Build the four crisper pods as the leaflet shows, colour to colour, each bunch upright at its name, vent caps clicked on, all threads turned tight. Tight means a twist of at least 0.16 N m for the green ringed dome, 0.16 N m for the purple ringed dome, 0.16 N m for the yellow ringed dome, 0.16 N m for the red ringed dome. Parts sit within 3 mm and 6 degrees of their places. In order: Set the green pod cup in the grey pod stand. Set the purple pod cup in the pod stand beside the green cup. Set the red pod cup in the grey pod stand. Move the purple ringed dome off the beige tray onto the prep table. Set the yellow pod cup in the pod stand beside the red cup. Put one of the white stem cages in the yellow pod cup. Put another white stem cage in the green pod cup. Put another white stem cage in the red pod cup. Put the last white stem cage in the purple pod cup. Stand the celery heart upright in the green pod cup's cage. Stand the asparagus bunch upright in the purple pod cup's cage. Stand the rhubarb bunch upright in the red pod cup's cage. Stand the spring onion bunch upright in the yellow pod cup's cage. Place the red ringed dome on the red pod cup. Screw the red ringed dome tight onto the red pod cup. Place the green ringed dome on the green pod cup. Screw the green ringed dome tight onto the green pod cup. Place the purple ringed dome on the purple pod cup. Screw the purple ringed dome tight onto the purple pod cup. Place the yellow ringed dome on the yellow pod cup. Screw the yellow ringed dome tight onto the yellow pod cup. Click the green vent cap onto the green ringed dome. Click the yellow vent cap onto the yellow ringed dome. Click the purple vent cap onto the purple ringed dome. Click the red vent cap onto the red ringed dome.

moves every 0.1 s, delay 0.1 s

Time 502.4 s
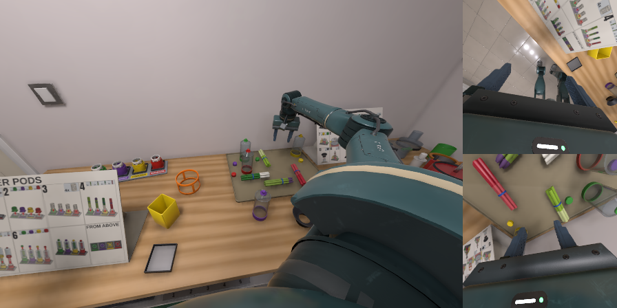C535 R562599418504598519402500522056e581546335 L382550273500600499575501566110e384506199 E459536

R499493500501499500500
R497489501503497499500
R492499501508492499500
R486515502513486498493
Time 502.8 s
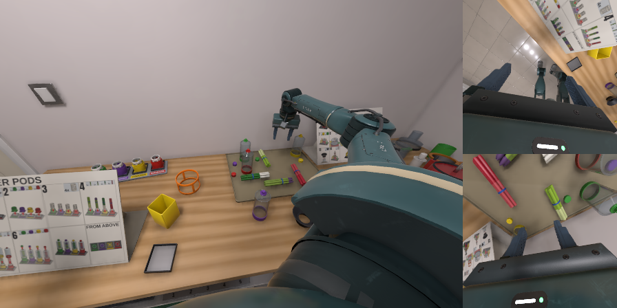C535 R561597418504597525401500516056e584546334 L382550273500600499575501566110e385506199 E459536

R482533502516482499500
R479546502517481500500
R483553500514485501500
R487553499510489502500
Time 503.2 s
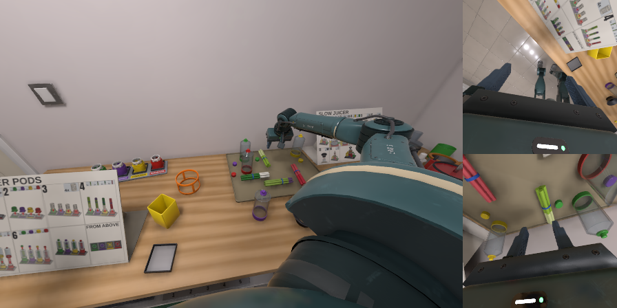C535 R553615419496588547400500492049e589547329 L382550273500600499575501566110e385506199 E459536

R493544500506493501500
R497531500
R499518500501499500500
R500508500
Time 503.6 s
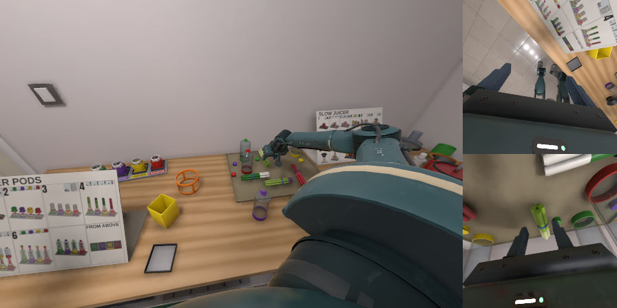C535 R551629419492585552401500485049e587551330 L382550273500600499575501566110e385506199 E459536

hold
hold
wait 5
R499500500
hold
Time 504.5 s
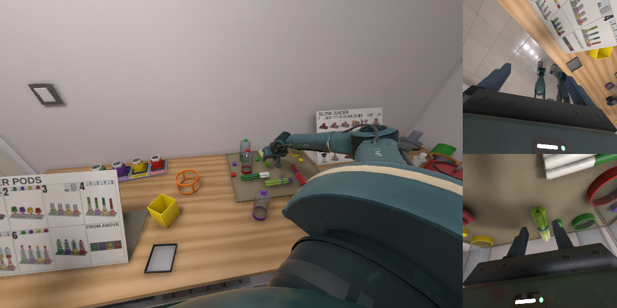C535 R551630419492585552401500485049e587551331 L382550273500600499575501566110e385506199 E459536

hold
hold
R500492500
R500481501
R500465501
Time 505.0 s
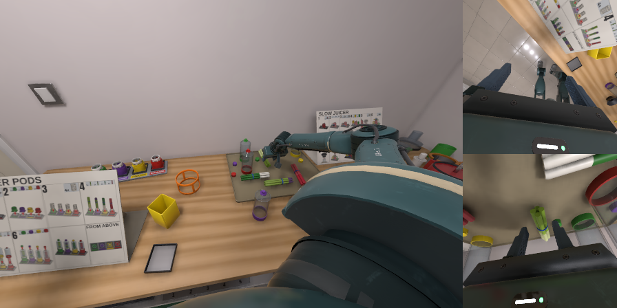C535 R551628419492585552401500485049e588550330 L382550273500600499575501566110e385506199 E459536

R500452500
R500446500
R500449500
R500461500
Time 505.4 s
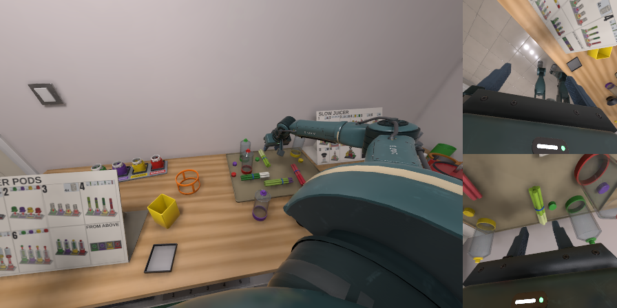C535 R551607419492585552401500485049e592545327 L382550273500600499575501566110e385506199 E459536

R500475500
R500488501
R500496501
hold
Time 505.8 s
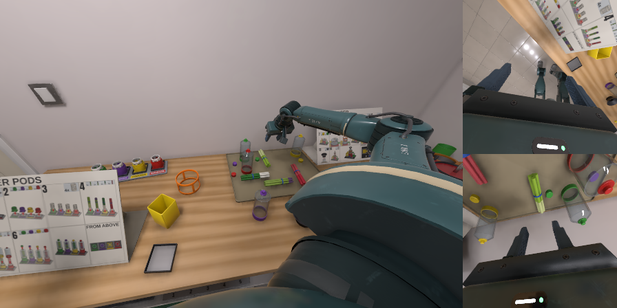C535 R551598419492585552401500485049e593544326 L382550273500600499575501566110e385506199 E459536

hold
hold
hold
R500501500
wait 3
B497500505
B486498519
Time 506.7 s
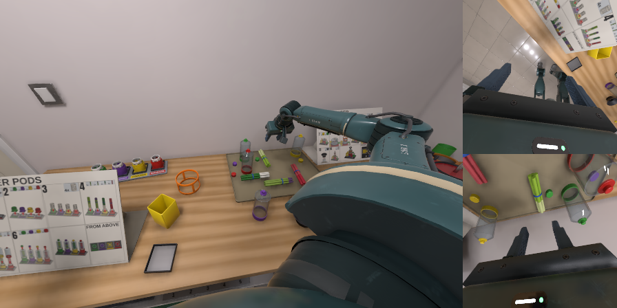C535 R551598419492585551401500485049e593544326 L382550273500600499575501566110e385506199 E459536

B472495536
B461493550
B456492557
B459492554
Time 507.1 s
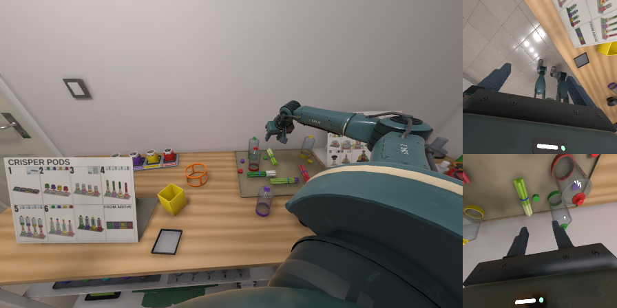C535 R551598419492585552401500485049e593544327 L382550273500600499575501566110e384506199 E459536

B468494542
B482496524
R499502501
hold
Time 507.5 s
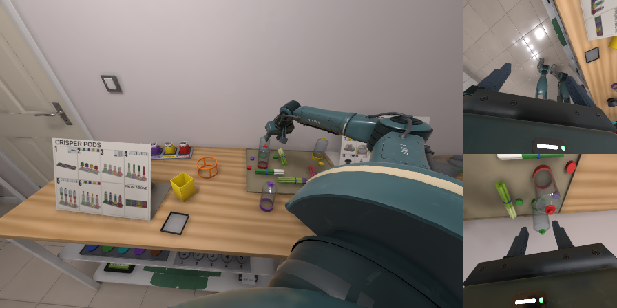C535 R551598419492585552401500485049e593544327 L382550273500600500575501566110e384506199 E459536

hold
hold
hold
hold
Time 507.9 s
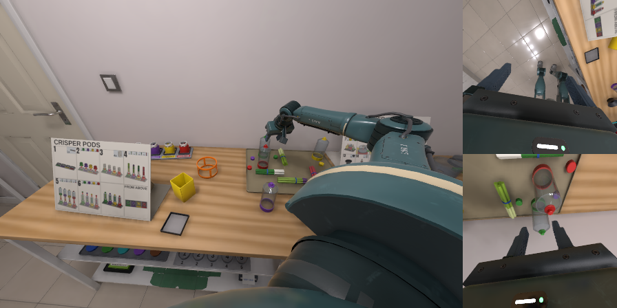C535 R551598419492585552401500485049e593544326 L382550273500600499575501566110e385506199 E459536

hold
R503492501501501500500
R510486504502502500500
R525495511504506501500
R539511517506510501500
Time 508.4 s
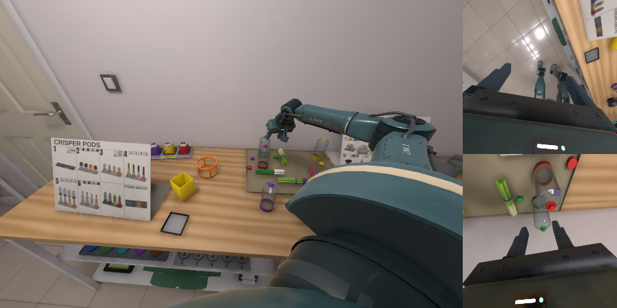C535 R554595421493584554401500487049e594543325 L382550273500600499575501566110e385506199 E459536

R545528519507512500500
R542540517507511500500
R532551513506508500500
R522556509504506500500
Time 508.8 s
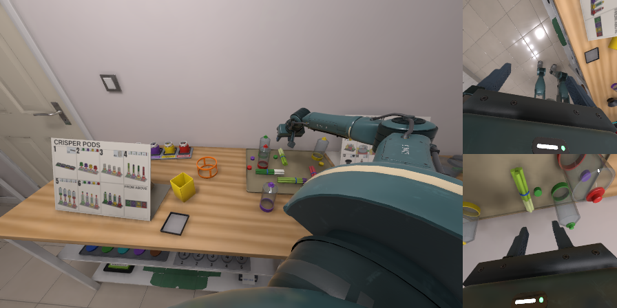C535 R573611429503578562400500505049e593545326 L382550273500600499575501566110e385506199 E459536

R512551505503503500500
R505541502
R501525500
R500512500
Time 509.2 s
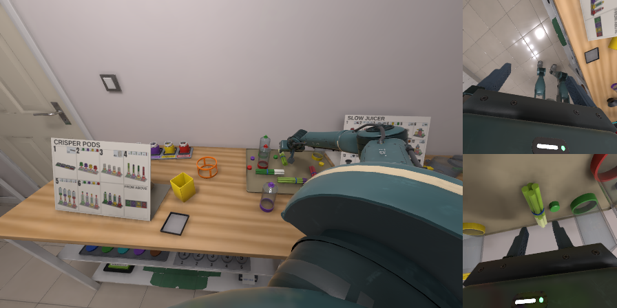C535 R577628430505576564400500508049e588552329 L382550273500600499575501566110e385506199 E459536

hold
hold
hold
hold
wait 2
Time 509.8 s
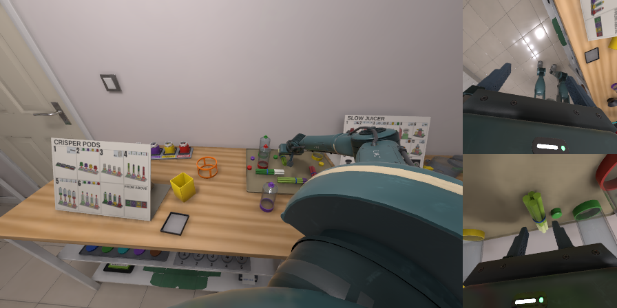C535 R577630430505576564400500508049e588552330 L382550273500600499575501566110e385506199 E459536

hold
R501499500
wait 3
R500509501500501500495
R500519501
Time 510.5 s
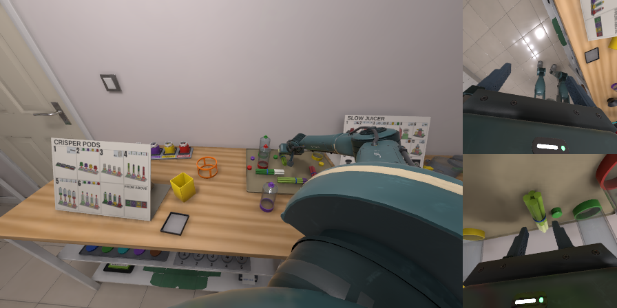C535 R577629430505576564400500508049e588553330 L382550273500600499575501566110e385506199 E459536

R499524500499500500495
R500521500500500500495
R500512500500500500495
R501504500500500500495
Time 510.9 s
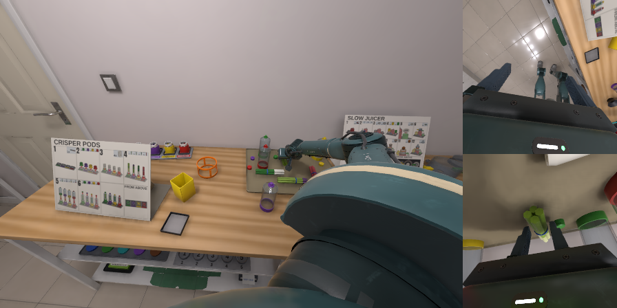C535 R577639430505577564400500508035e584558332 L382550273500600499575501566110e385506199 E459536

R501500500500500500495
R500500500500500500495
R500500500500500500495
hold
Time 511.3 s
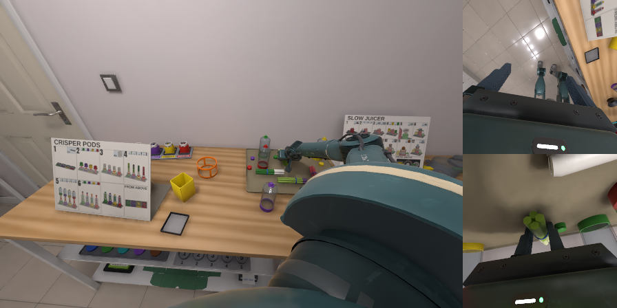C535 R577639430505577564400500508029e584558332 L382550273500600499575501566110e385506199 E459536

hold
R500498500500500500495
R500490499500500500504
R499479498
R498464491
R496452484
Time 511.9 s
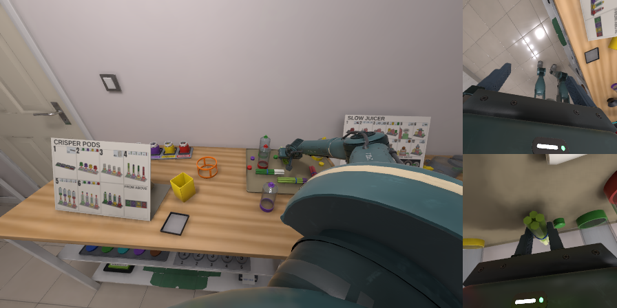C535 R576630428505577564400500508029e589552329 L382550273500600499575501566110e385506199 E459536

R494447476
R492449468
R491453463
R490456460e523474468
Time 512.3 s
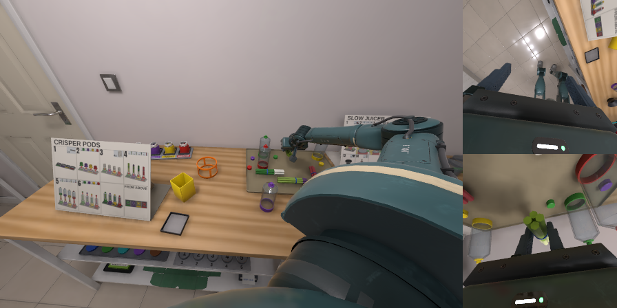C535 R573609416505576564400500508029e600538318 L382550273500600499575501566110e385506199 E459536

R490461459e520480468
R491469461
R494485472
R496499484
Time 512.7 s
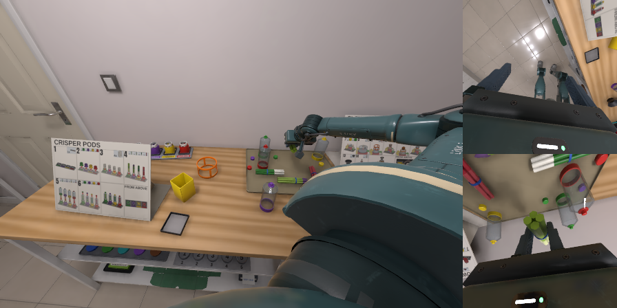C535 R570596401505576564400500508029e607530306 L382550273500600499575501566110e385506199 E459536

R498504493
hold
hold
hold
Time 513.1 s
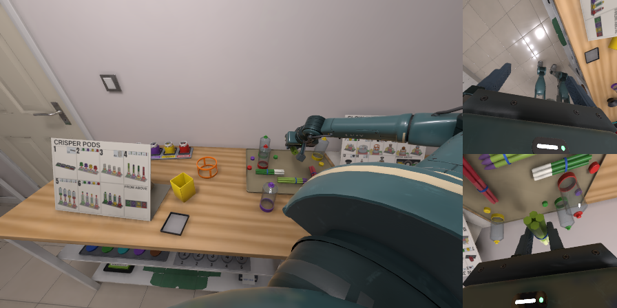C535 R569597399505577564400500508029e608530305 L382550273500600499575501566110e385506199 E459536

B501500500
B506502504
B515506511
B525510519
R497500501 B536514527
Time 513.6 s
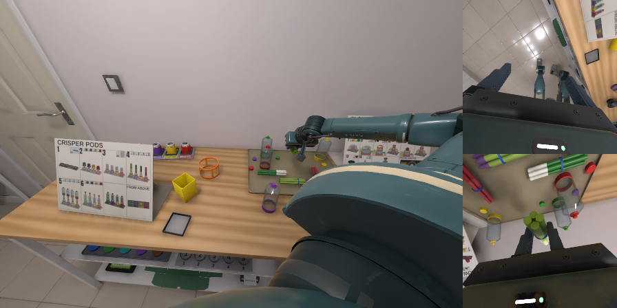C535 R569597399505577564400499508029e604530307 L382550273499600499575501566110e382506199 E459536

B544518533
B551521538
B556523543
B560525546
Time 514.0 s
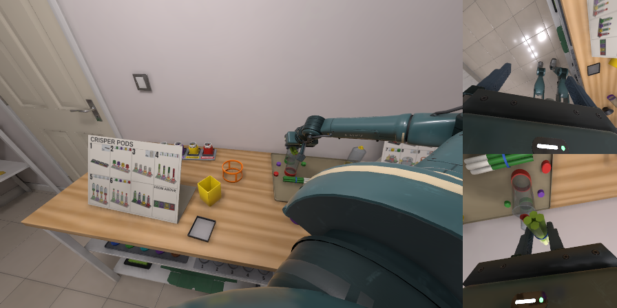C535 R569597399505577564400500508029e607530306 L382550273500600499575501566110e384506199 E459536

B561526547
B560526546
B558525545
B554523542
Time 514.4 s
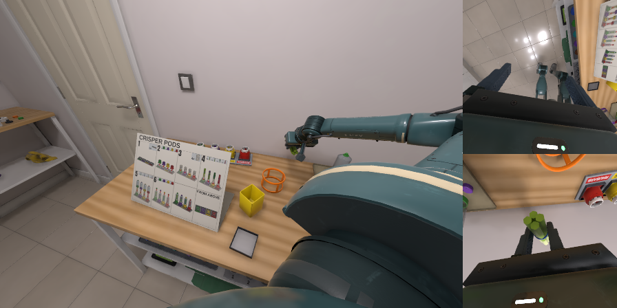C535 R569597399505577564400500508029e603530309 L382550273500600499575501566110e382506198 E459536

B549520537
B542517532
B533513525
B523509518
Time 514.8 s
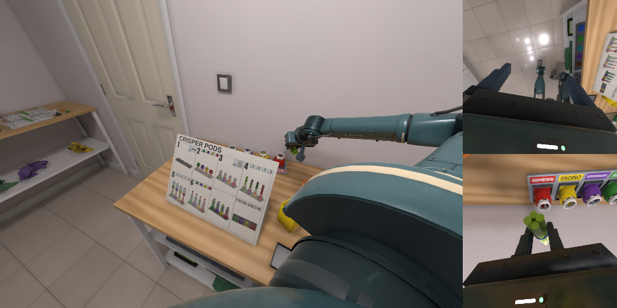C535 R569597399505577564400500508029e606530307 L382550273500600499575501566110e384506199 E459536

B513505510
hold
hold
hold
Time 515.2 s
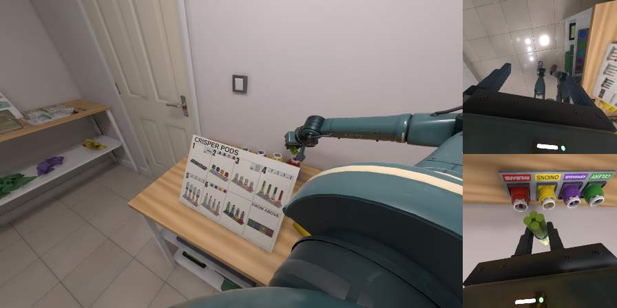C535 R569597399505577564400500508029e608530305 L382550273500600499575501566110e385506199 E459536

hold
hold
R500500500
hold
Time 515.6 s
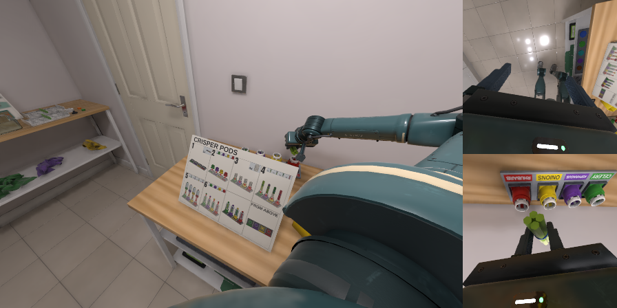C535 R569597399505577564400500508029e607530306 L382550273500600499575501566110e385506199 E459536

hold
R499491500498503500500
R497483500495508500500
R493481500489517502500
R489484500483525504500
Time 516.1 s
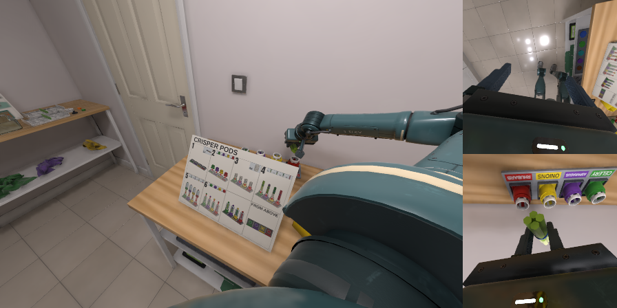C535 R568592399510580559401500517029e606532309 L382550273500600499575501566110e385506199 E459536

R485488499480530507500
R483492499480532510500
R483495498481532512500
R482497498483532514500
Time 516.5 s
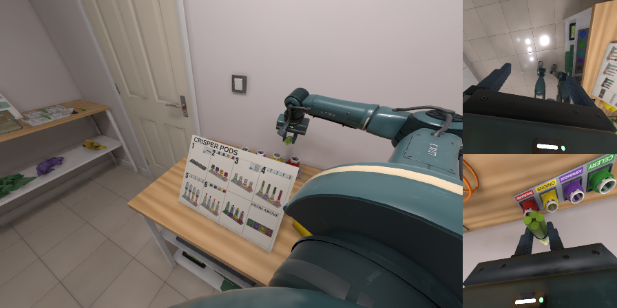C535 R562588398517595526418499558029e595542325 L382550273500600499575501566110e385506199 E459536

R480498499485532516500
R479498501487531518500
R478498502489531519500
R478499503492532520500
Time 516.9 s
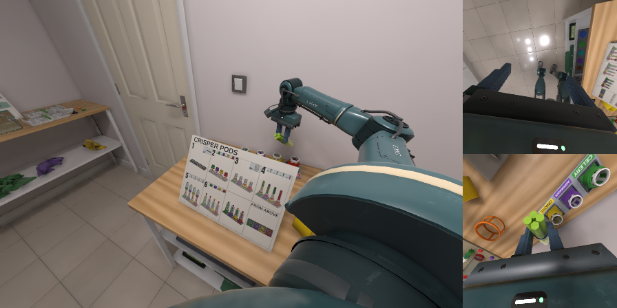C535 R552587398494600498460500591029e586547332 L382550273500600499575501566110e385506199 E459536

R477499504495532521500
R478499505497532522500
R478500507500531523500
R478501508502531523500
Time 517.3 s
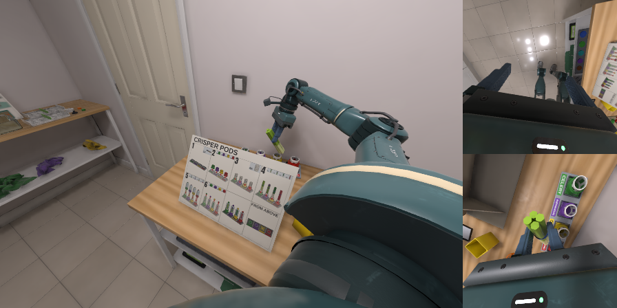C535 R542587401461592503506499600029e590546329 L382550273500600499575501566110e385506199 E459536

R479501509505532523500
R480503510507532522500
R482507510510530520500
R485511509511527517500e513487484
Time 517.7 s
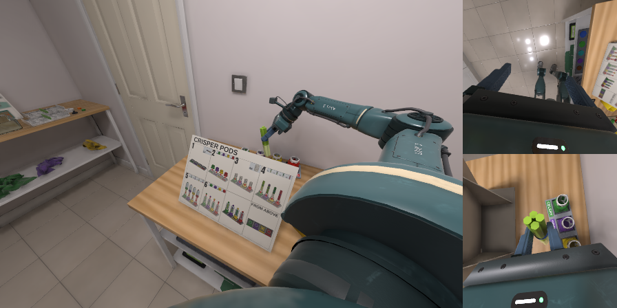C535 R534587405443577530546500589029e599537320 L382550273500600499575501566110e384506199 E459536

R491513505508519511500
R495514501504510506500
R498512500
R499507500
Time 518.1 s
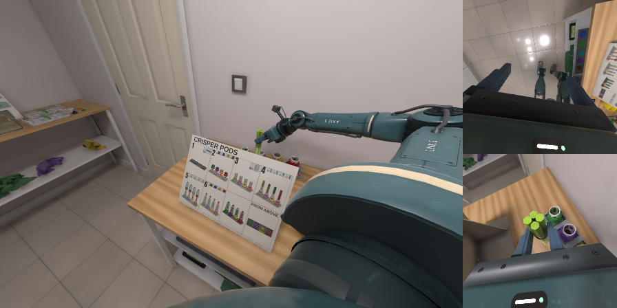C535 R531593407443565551567500575029e600536318 L382550273500600499575501566110e385506199 E459536

R500503500
hold
hold
hold
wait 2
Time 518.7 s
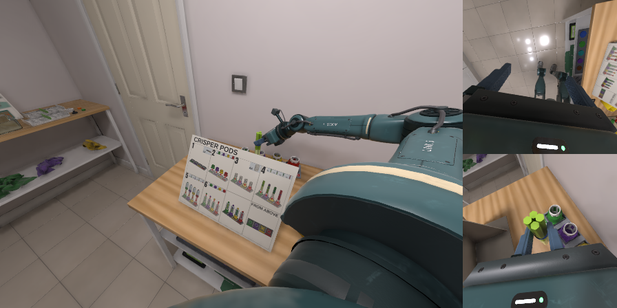C535 R530594407443565550566500575029e600536318 L382550273500600499575501566110e385506199 E459536

hold
hold
hold
R501500499
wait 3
R496500510
R491500522
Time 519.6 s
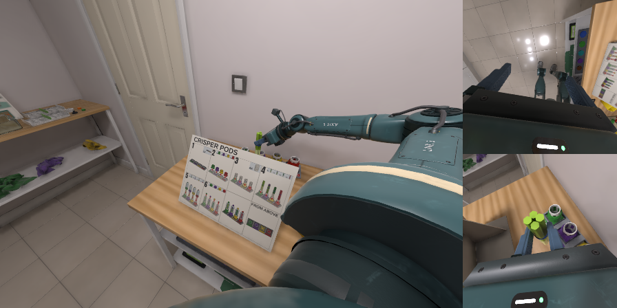C535 R531594407443565550566500575029e599537319 L382550273500600499575501566110e385506199 E459536

R483500538
R479499550501501500500
R478500552
R480501546
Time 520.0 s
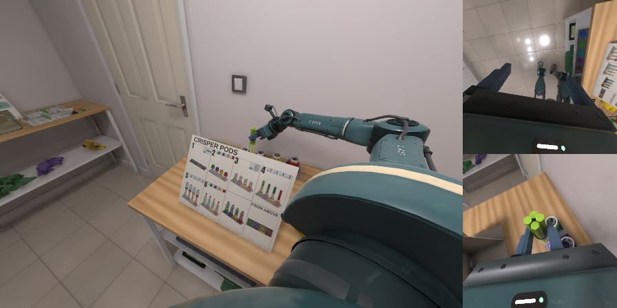C535 R523594424443565551566500575029e586551332 L382550273500600499575501566110e385506199 E459536

R487507530
R494514513
R499514504
R501511501
